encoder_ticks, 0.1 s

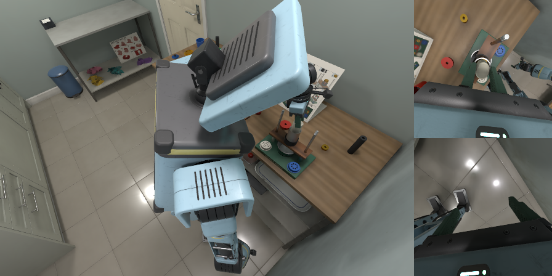R joints 19 22 -73 39 26 -20 51, 118 -300 393, 0 0 -100, -2 -100 0, 110. L joints 117 28 -88 113 -90 83 46, 432 47 1092, 20 -16 -97, -64 -77 -1, 31. Torso joints 477. Base. Camera 31 -427 1716, 2 60 -80, 99 -14 -8
2265,2304,1214,2491,2338,1825,2630,110,3382,2369,1046,3339,1026,2990,2574,31,477,0,0,2048

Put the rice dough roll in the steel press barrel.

2265,2304,1214,2491,2338,1825,2630,110,3364,2372,1035,3348,1003,2978,2581,29,477,0,0,2048
